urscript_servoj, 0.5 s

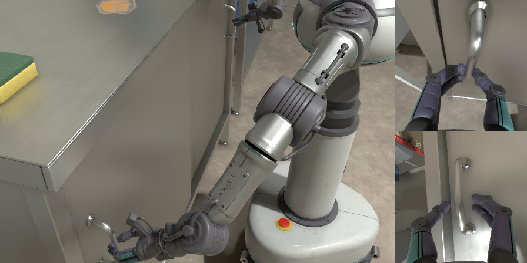R joints 104 25 -32 102 -22 65 -61, 348 -453 644, 80 -33 -50, 38 93 0, 26, tips 0 -19 96, 8 18 97, -8 18 97. L joints 85 74 25 46 -117 43 146, 331 569 644, 86 4 -50, 5 -100 0, 8, tips 0 18 99, 8 0 95, -8 -1 95. Torso joints 117. Camera 80 917 1206, 23 -76 -61, -96 -29 0
servoj([1.8127, 0.4323, -0.5671, 1.7788, -0.3906, 1.1405, -1.0714]) # right
rq_move(176) # right
set_thumb([0.000, -0.019, 0.096]) # right
set_index([0.008, 0.018, 0.097]) # right
set_middle([-0.008, 0.018, 0.097]) # right
servoj([1.4783, 1.3000, 0.4296, 0.8086, -2.0372, 0.7492, 2.5486]) # left
rq_move(231) # left
set_thumb([0.000, 0.018, 0.099]) # left
set_index([0.008, 0.000, 0.095]) # left
set_middle([-0.008, -0.001, 0.095]) # left
set_torso([0.117])

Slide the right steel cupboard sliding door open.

servoj([1.7607, 0.4429, -0.5352, 1.6672, -0.3824, 1.0756, -1.0515]) # right
rq_move(228) # right
set_thumb([0.000, -0.010, 0.096]) # right
set_index([0.008, 0.009, 0.097]) # right
set_middle([-0.008, 0.009, 0.097]) # right
servoj([1.5144, 1.8021, 0.9845, 1.3453, -2.8630, 0.4040, 2.7880]) # left
rq_move(161) # left
set_thumb([0.000, 0.023, 0.096]) # left
set_index([0.008, -0.022, 0.096]) # left
set_middle([-0.008, -0.023, 0.096]) # left
set_torso([0.118])
